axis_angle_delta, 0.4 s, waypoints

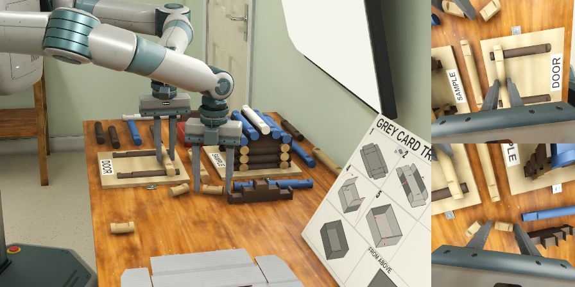R 716 -265 19, 0 0 -100, 100 1 0, 64. L 561 -116 33, 1 0 -100, -92 -39 -1, 23. Base. Camera 956 -1640 620, -16 93 -33, 98 17 2

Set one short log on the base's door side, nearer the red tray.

right position: 0.1 -0.1 -0.2; rotation: 0.41 -0.91 0.03 0.4; gripper: 3.7
left position: 0.0 0.0 -0.2; rotation: 0.06 1.00 0.02 0.2; gripper: 3.4
base: 0.0 0.0 0.0
